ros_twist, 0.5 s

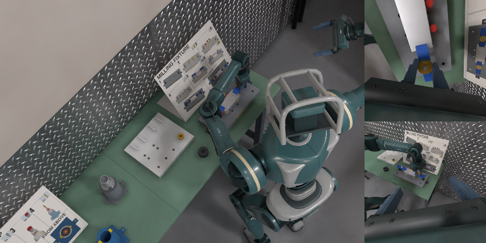R 317 -352 401, 61 60 -52, 77 -60 21, 110. L 498 -101 91, 0 0 -100, 99 -14 0, 31. Base. Camera -376 571 1721, 46 -18 -87, -53 -84 -11

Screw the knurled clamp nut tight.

right_twist: {linear: {x: 0.000, y: 0.000, z: 0.000}, angular: {x: 0.00, y: 0.00, z: 0.00}}
right_gripper: {position: 0.110}
left_twist: {linear: {x: 0.000, y: 0.000, z: 0.000}, angular: {x: 0.00, y: 0.00, z: -1.61}}
left_gripper: {position: 0.021}
cmd_vel: {linear: {x: 0.000, y: 0.000}, angular: {z: 0.000}}
